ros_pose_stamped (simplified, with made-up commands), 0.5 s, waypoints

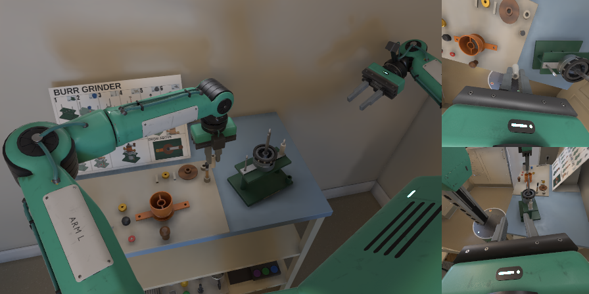R 665 -347 303, -31 82 -48, 93 36 1, 36. L 601 94 203, 0 1 -100, 18 -98 -1, 15. Base. Camera 26 197 841, 69 -15 -71, -18 -98 3
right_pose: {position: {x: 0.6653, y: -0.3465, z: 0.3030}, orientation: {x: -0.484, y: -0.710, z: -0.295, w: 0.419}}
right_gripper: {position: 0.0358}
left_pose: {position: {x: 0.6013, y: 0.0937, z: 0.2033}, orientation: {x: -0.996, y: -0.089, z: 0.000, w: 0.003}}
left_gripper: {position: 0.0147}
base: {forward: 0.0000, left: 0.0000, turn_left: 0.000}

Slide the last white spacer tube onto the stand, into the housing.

right_pose: {position: {x: 0.6651, y: -0.3466, z: 0.3033}, orientation: {x: -0.484, y: -0.710, z: -0.295, w: 0.419}}
left_pose: {position: {x: 0.6166, y: -0.0124, z: 0.2230}, orientation: {x: -0.996, y: -0.089, z: -0.003, w: 0.001}}
left_gripper: {position: 0.0000}
base: {forward: -0.0001, left: 0.0000, turn_left: 0.000}
